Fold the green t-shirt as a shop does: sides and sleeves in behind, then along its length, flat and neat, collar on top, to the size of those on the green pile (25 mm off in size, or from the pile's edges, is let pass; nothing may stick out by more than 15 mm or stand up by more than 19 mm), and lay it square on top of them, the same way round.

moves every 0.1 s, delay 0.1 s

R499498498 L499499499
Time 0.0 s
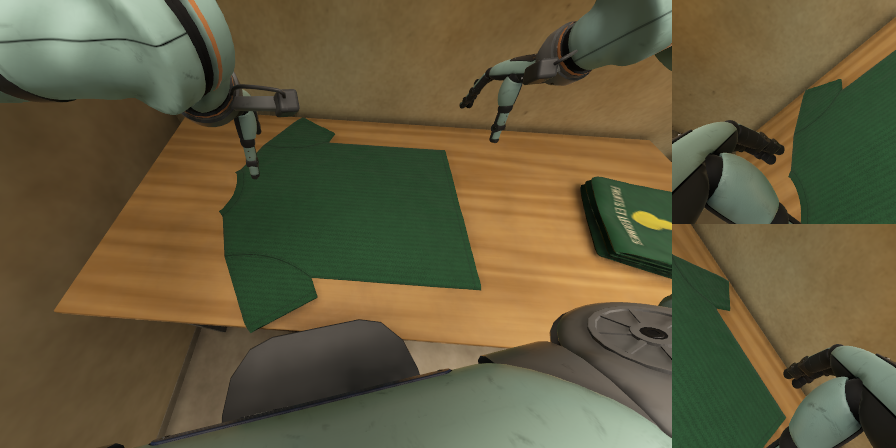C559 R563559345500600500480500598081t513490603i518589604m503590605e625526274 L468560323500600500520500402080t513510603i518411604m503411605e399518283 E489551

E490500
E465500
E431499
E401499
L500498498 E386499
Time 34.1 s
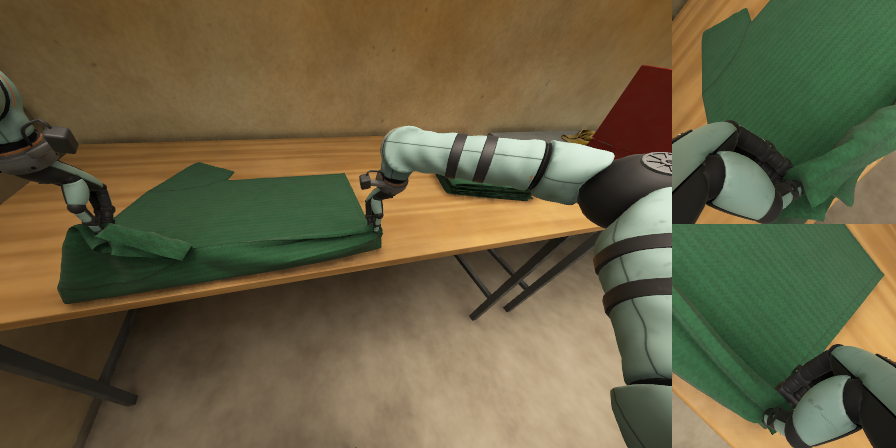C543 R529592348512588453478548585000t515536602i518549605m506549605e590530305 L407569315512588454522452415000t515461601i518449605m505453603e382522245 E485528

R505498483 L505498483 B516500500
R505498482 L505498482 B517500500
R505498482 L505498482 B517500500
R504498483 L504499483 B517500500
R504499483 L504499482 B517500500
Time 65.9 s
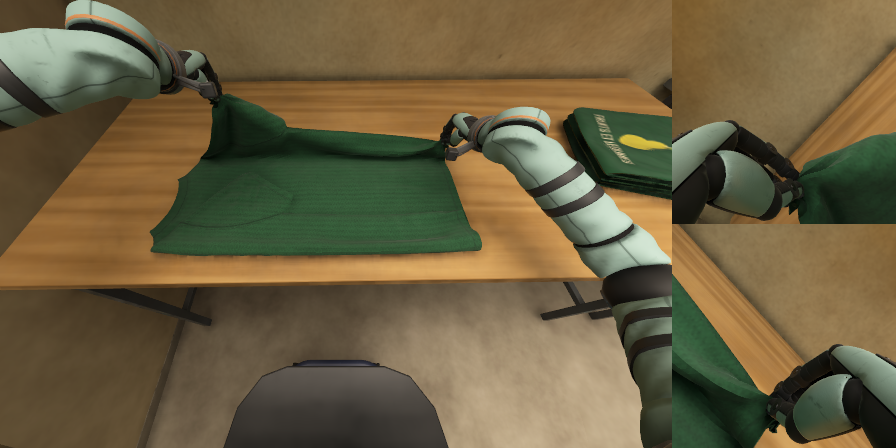C558 R566590370498594535497465593000t518543600i519550606m506543603e609577274 L437561366499594535503535407000t515461602i518449607m503461602e385528276 E500542

R506499508500501500500 L506497513501501500500 B487500505
R505499508 L505498511 B489500504
R503498507 L504499510500501500500e509499508 B490500504
R503498506501501500500 L504499509 B491500503
R503498505 L503498507 B493499503
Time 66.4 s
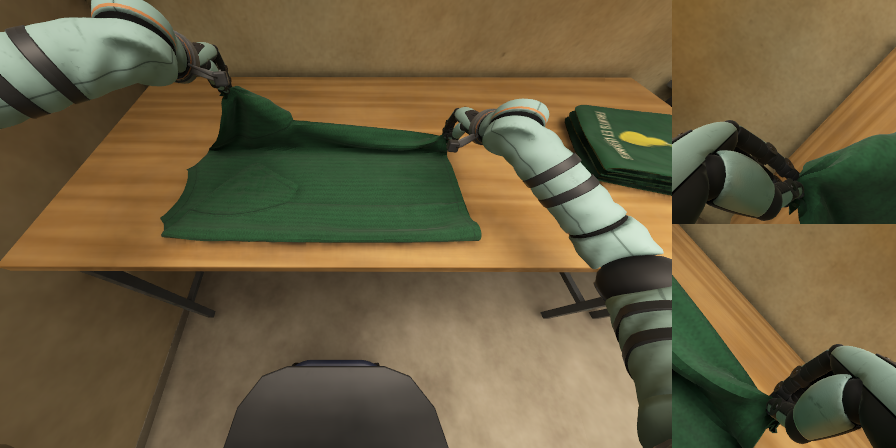C558 R569591376499594535498465593000t518543600i519550606m506543603e607576276 L440561374499593535501535407000t515461602i518449607m503461602e390529281 E500542

R503498503 L502498505 B494499502
R502499502 L502498504 B496500501
R501499501 B498500501
hold
hold
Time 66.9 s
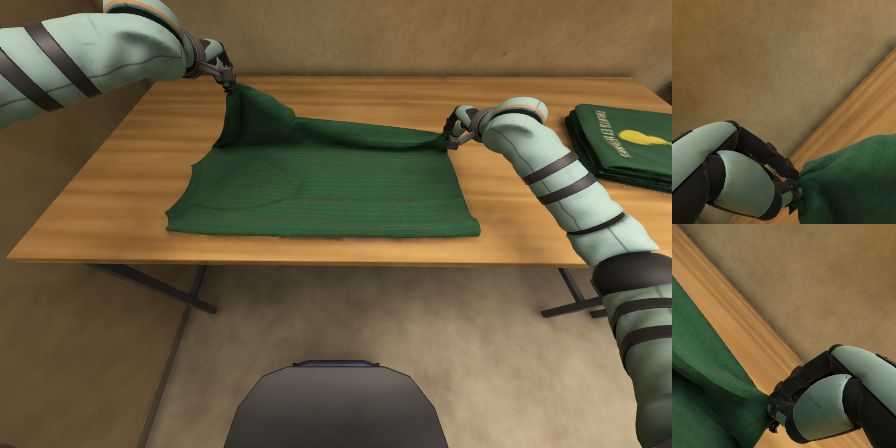C558 R570591378499593536499464593000t518543600i519550606m506543603e606576277 L441561377499593536501536407000t515461602i518449607m503461602e392530283 E500542

hold
L500498499
hold
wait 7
L500498498
R500498497501500500500 L500499492501499500500
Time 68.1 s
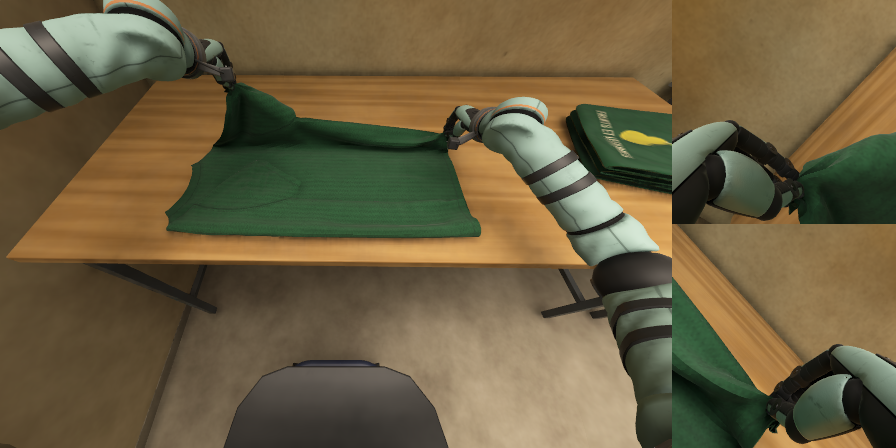C558 R570591378499593536499464593000t518543600i519550606m506543603e606576277 L441561377499593536501536407000t515461602i518449607m503461602e392530283 E500542

R500499495502500500500 L500501485502498500500
R500499494502500500500 L500502480503498500500
R499499493502500500500 L500504478503498500500
R499499493503501500500 L500505477503497500500
R500500493503501500500 L500507476503497500500
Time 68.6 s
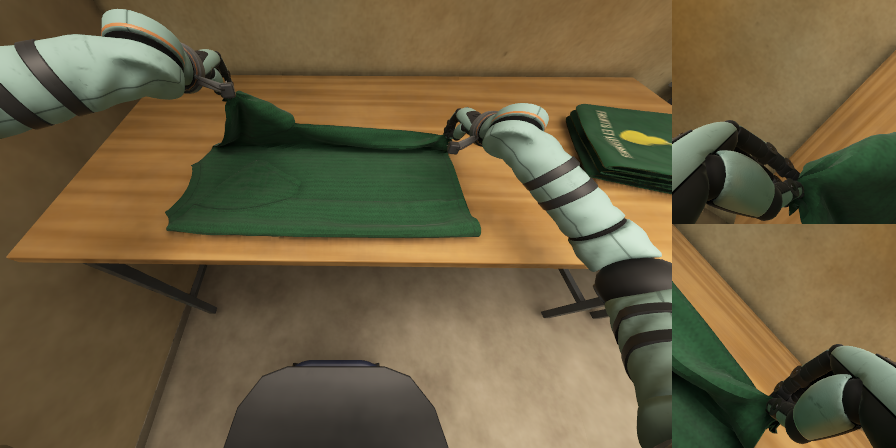C558 R570591376499592539499461592000t518543600i519550606m506543603e607578275 L441562370498592539504539408000t515461602i518449607m503461602e388530279 E500542

R500500494504500499500 L500509475503497500500
R500500493504500500500 L501510474503496500500
R500501493504500500500 L501512474503496501500
R500501493504500500500 L500515474503496501500
R500502494504500500500 L500517475504495500500e497507498
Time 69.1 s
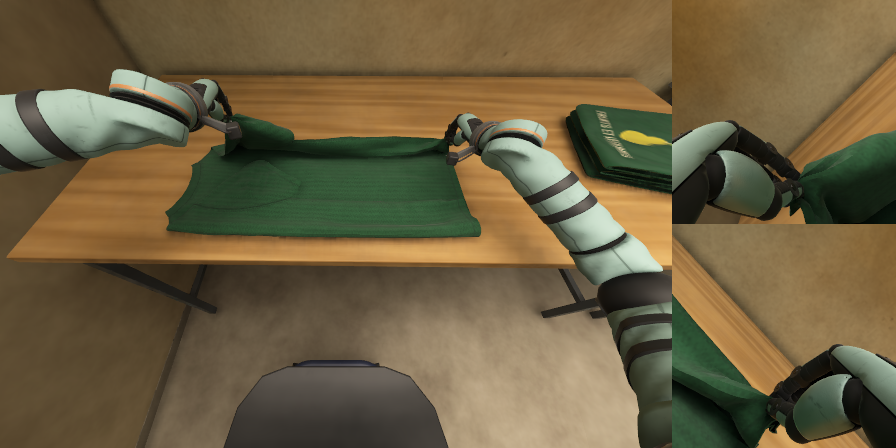C558 R570592373500589545499455589000t518543600i518550606m506543603e609581271 L442568356495589545510545411000t515461602i518449607m503461602e383533275 E500542

R500502494504500500500 L500519475504495500500
R500502494504500500500 L500520476503495501500
R500502494503500500500 L501521478503495501500
R499502495503500500500 L501521480503495501500
R499503495504500500500 L500521481503495501500
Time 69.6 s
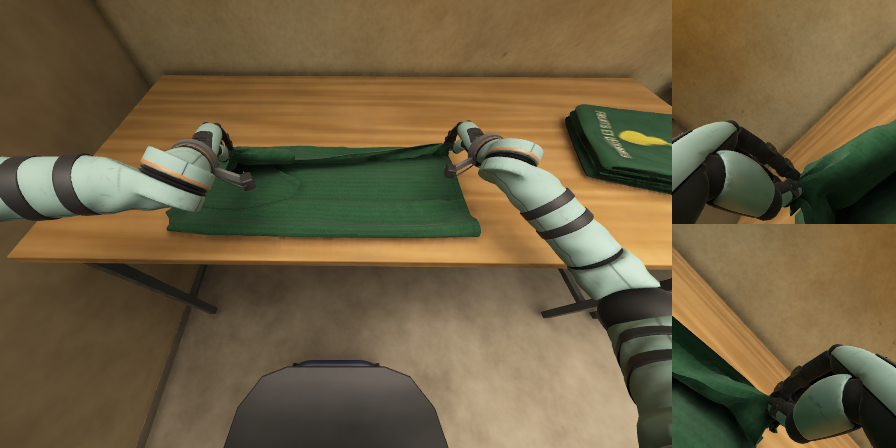C558 R570594371500586551499449586000t518543600i518550606m506543603e610585267 L442579344490586551517552416000t515461602i518449607m503461602e382539274 E500542

R500503494504500500500m498491495 L500520482503496501500
R500503494503500500500 L500518483503496501500
R500502495503500500500 L500517485503496501500e505517505
R500502496503500500500 L501517487502496500500e506516505
R500502496503500500500 L500515490502497501500
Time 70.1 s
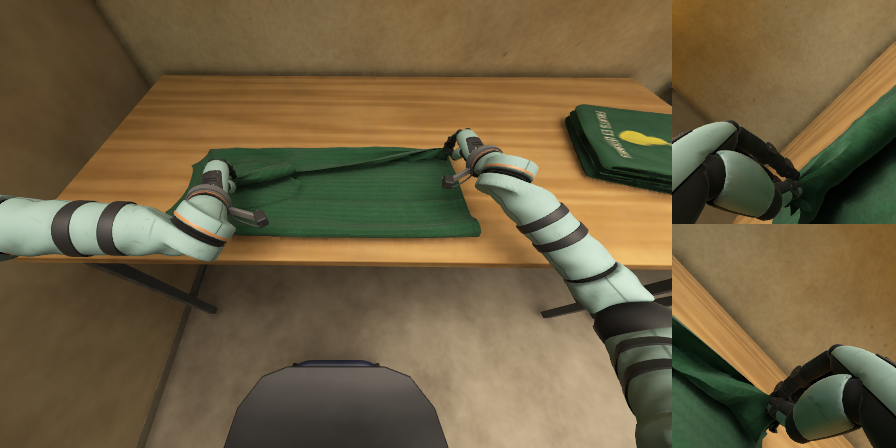C558 R570596368499583556499444583000t518543600i519550606m507543603e610588263 L442590335484582555523557421000t515461602i518449607m503461602e383549276 E500542

R500502496 L500512491501497501500
R499500498501500500500 L500507494
hold
R500499499
hold
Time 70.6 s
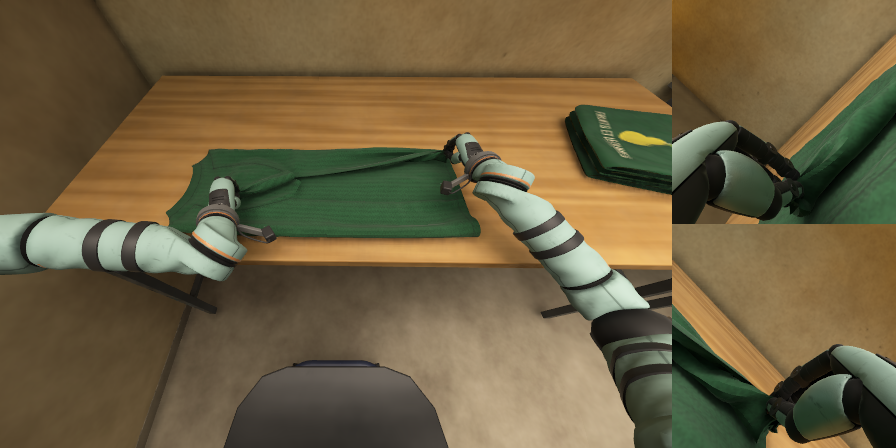C558 R570597368499581559500441581000t518543600i518550606m506542603e610590261 L442596332481581555526558423000t515461602i518449607m503461602e385555277 E500542

hold
L500498499501500500500
hold
hold
hold
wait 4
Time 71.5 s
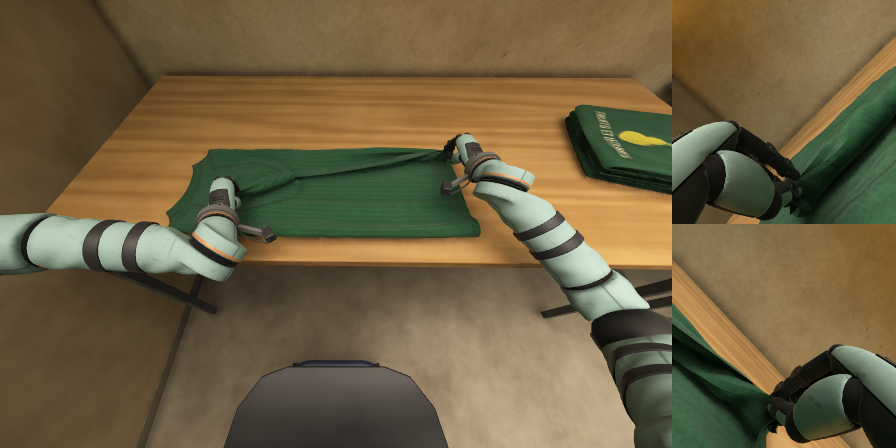C558 R570598367499581559500441581000t518544600i518551607m506542603e610590261 L442596332481581556526559423000t515461602i518449607m503461602e385555277 E500542

hold
hold
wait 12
R500498498499500500500t500525482 L499499499499500500500
R500498497497500500500t499520487i498473486m498494497 L499499499497500499500t503472482i498529485m501504497
R500497497497500500500t496505498i499485494m498501500 L500498498497500499500t500489494i499516493m501497500
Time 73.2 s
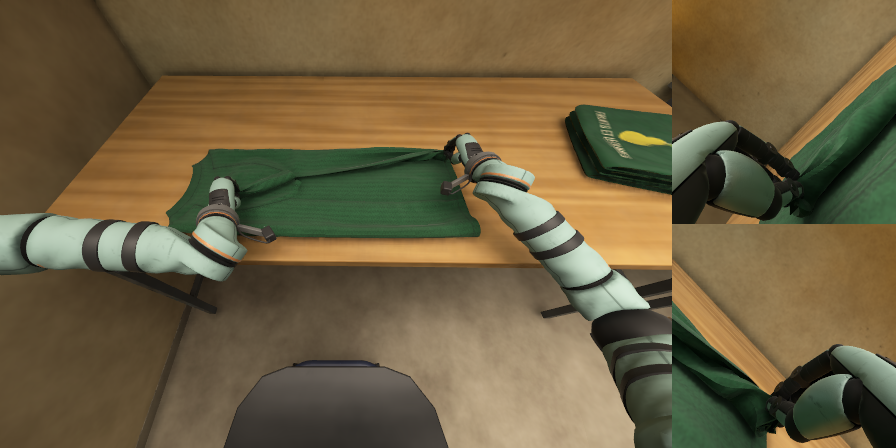C558 R570598367500581558500442581000t519544600i518550606m506540602e610590261 L442596332481581555525558423000t515461602i518449607m503461602e385555277 E500542

R500498498497500500500t495490504i500496498m499506503 L500498498497500499500t498504501i499506498m500493503
R500498498497500500500t494481505i500503499m499515504 L500498498497500499500t497514502i499498498m500486503
R500498497497500500500t493484505i499498499m499511504 L500498499497500499500t497511503i499502499m500490504
R500498497497500500500t495482502i499505500m499512502 L500498499497500499500t498514501i500494499m500489501
R500498497497500500500t499495500i500501500m500503500 L500498498497500499500t499504500i500498500m500497500
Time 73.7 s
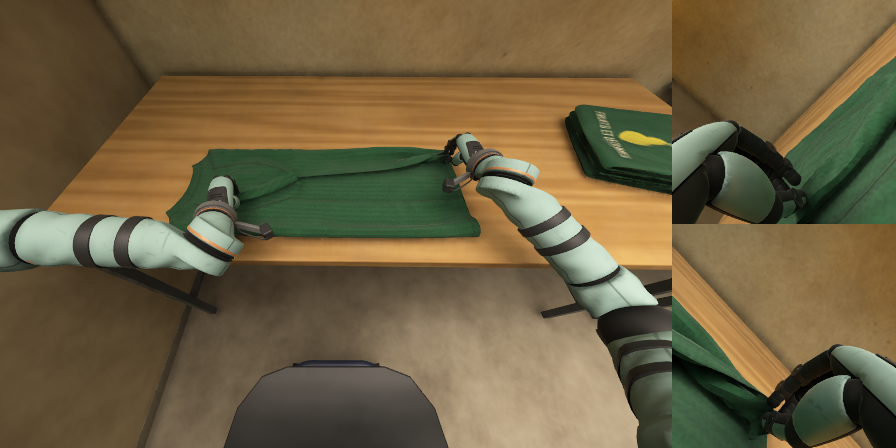C558 R570597366499585553500447585008t513530604i518551605m503550605e611588262 L442596331483585550526553420007t513470604i517450605m504450605e384553276 E500542

R500498497497500500500t501494499i500507500m500506499 L500498498498500499500t500507500i500492500m500494500
R499498497497500500500t501502500i500501500m500499500 L500499499498500499500t500501500i500497500m500499500
R499498498497500500500t501496500i500506500m500505500 L500499499497500499500t500506500i500493500m500494500
R500498498496500500500t500496500i500506500m500505500 L499498498496500499500
R501498498492500500500 L500498498492500498500
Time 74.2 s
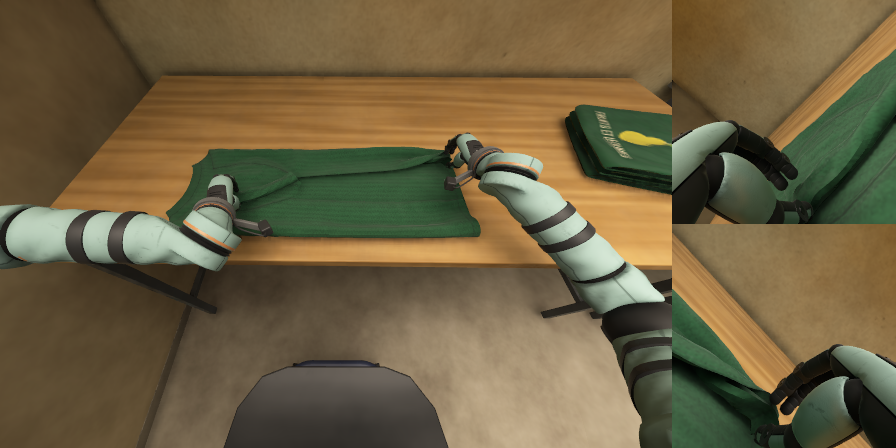C558 R570598365499588548499452588020t513523605i518555605m503556606e611586263 L442597331485588546527548417021t512478605i518444605m504444605e384552276 E500542

R500498497488500500500i500503500 L500499497488501496500
R499498497485500500500 L500499497486501496500e497484499
R500499497485500500500 L500499497486501496500
R500499498485500500500 L501499497485502495500
R500498498485500500500 L500499497485502495500
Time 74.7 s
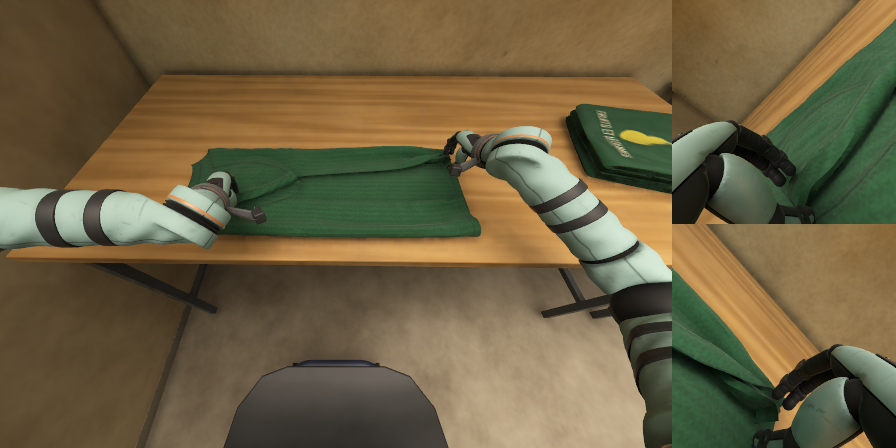C558 R570598363500596528499472596030t512519604i518561605m503561605e612580269 L442597329491596526529528408029t512481604i518440605m504440605e382545275 E500542

R500499497485500500500 L500500497486501496500
R500499498485500500500 L500499497486501496500
R500499498485500500500 L501499497486501496500
R499499497486500500500 L501500497486501496500
R499499495491500500500 L501499495491501497500
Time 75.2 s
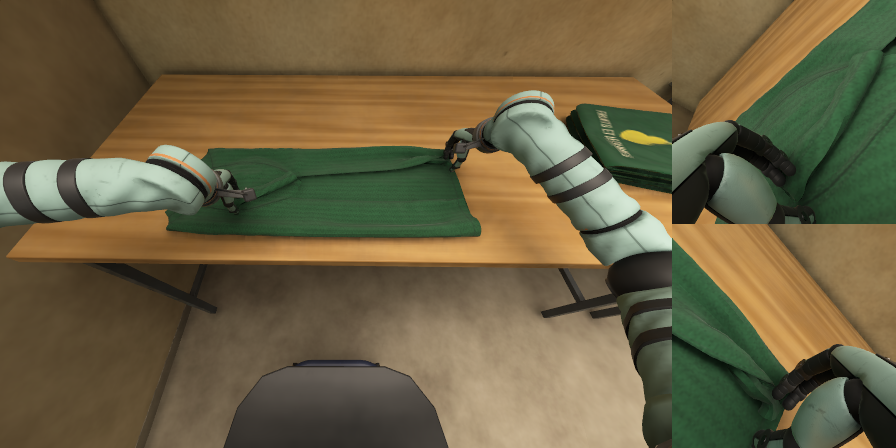C558 R570598362500600499499501600030t512519604i518561605m503561605e608573277 L443597327500600499528499404029t512482604i518440605m504440605e382540274 E500542

R500498492496500500500 L501498493496501498500
R501498489498500500500 L502498491497501499500
R500499487498500500500 L502498489496501500500
R500499487498500500500 L502498489496502499500
R500499487498500500500 L503498489496502499500
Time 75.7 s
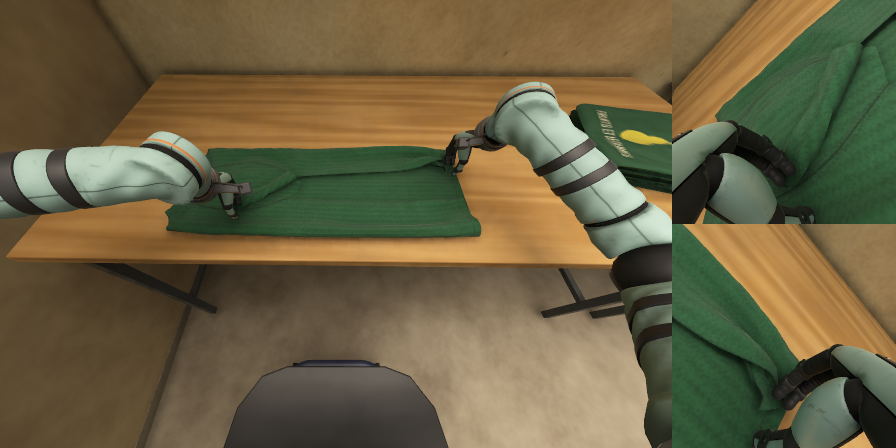C558 R570599357500599489499511599030t512519604i518561605m503561605e609571277 L444597323503599487525487404029t512482604i518440605m504440605e381539273 E500542

R500499486498500500500 L503498488496501499500
R499499485497500500500 L503498488496501499500
R500499486 L503498488496501499500
R500499488498500500500 L502498489497501499500
R500499490498500500500 L502499491497501499500
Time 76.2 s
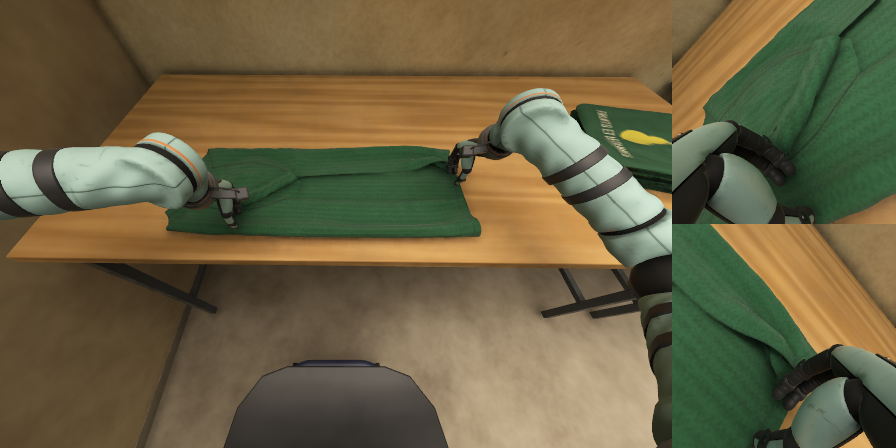C558 R570599350500599485499515599030t512519604i518561605m503561605e612570274 L445597317505598480522479405029t512482604i518440605m504440605e381537272 E500542

R500499491498500500500 L502499493497501500500
L501498495
hold
hold
hold
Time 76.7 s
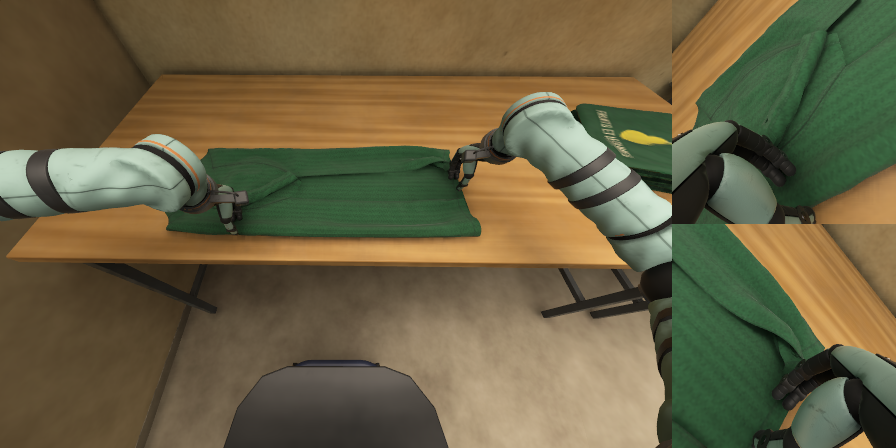C558 R570599346500598483499517598030t512519604i518561605m503561605e614569273 L446597314505597476521476405029t512482604i518440605m504440605e381537272 E500542

R499493501501500500500t500501500i500498500m500498500 L499495503501500500500t501498500
R498488503502500500500t500503500i500497500m500497500 L499491508503500500500t501492499i500504500m500502500
R498485505503500500500t501505499i500497499m500499499 L498490510504500501500t500499500i500501500m500501500
R498485507504500500500t501514497i500492498m500496499 L498490512504500501500t501490498i500506499m500504499
R497487509504500500500t500503500i500496500m500496500 L498490514505500501500t500500501i500501500m500502500
